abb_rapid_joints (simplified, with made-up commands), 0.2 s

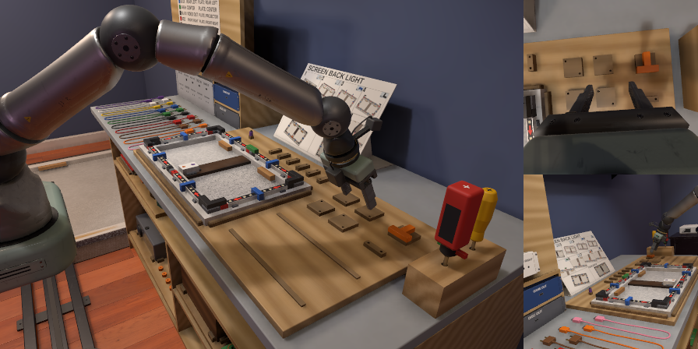R joints 39 51 13 69 7 37 -37, 697 -335 97, 47 0 -88, 0 -100 0, 65. Torso joints 453. Camera 133 -839 502, 47 76 -44, 85 -53 0
MoveAbsJ [38.7,50.7,13.4,69.4,7.2,37.2,-37.2], v10, fine, tool0;
g_MoveTo 64.8;
Set_torso [452.7];

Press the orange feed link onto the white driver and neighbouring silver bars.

MoveAbsJ [39.5,59.6,13.2,53.1,6.9,43.9,-38.8], v400, fine, tool0;
